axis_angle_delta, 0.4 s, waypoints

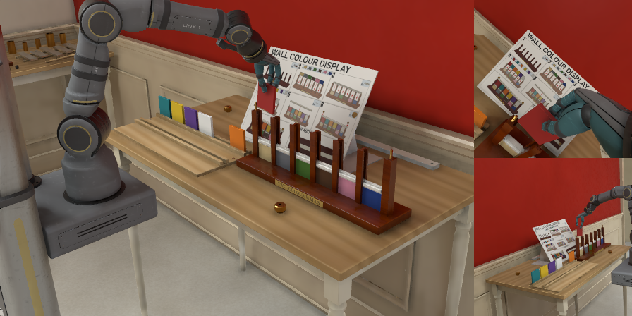R 520 -125 1016, 5 12 -99, 100 -1 5, 4, tips 13 33 105, 18 49 106, 3 49 106. Base. Camera -429 -1206 1461, 56 72 -41, 78 -63 -5

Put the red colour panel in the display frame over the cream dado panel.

position: 0.2 0.0 -1.0; rotation: 0.31 -0.11 0.94 1.7; gripper: 0.0; thumb: -0.1 1.0 -0.3; index: 0.0 -0.3 -0.1; middle: 0.0 -0.5 -0.2
base: 0.0 0.0 0.0
